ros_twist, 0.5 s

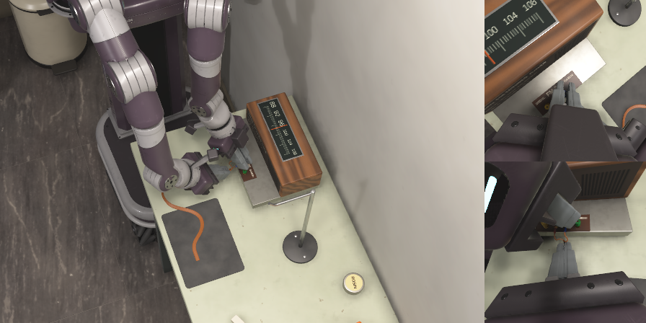R 442 8 22, -10 72 -69, 99 13 -1, 1. L 449 62 50, 38 28 -88, 61 -79 1, 9. Camera 1291 -375 1782, -43 22 -88, 41 91 3

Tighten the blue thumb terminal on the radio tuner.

right_twist: {linear: {x: 0.001, y: 0.002, z: 0.000}, angular: {x: 0.00, y: 0.00, z: 0.00}}
right_gripper: {position: 0.000}
left_twist: {linear: {x: 0.003, y: -0.004, z: -0.001}, angular: {x: 0.02, y: -0.01, z: -1.75}}
left_gripper: {position: 0.000}
